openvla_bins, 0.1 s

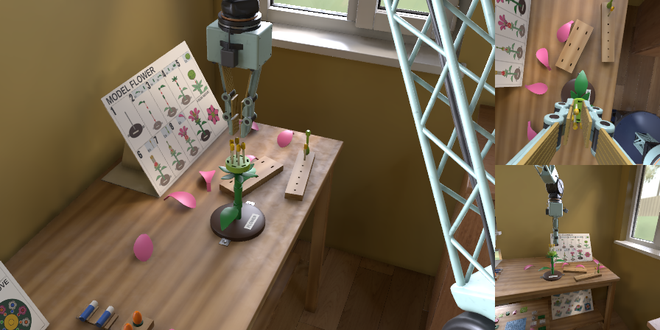R -18 -93 1318, -1 83 56, 91 23 -33, 16. Base. Camera 943, 1 -82 -57

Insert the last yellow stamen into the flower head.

137 119 134 128 148 141 23 128 128 128
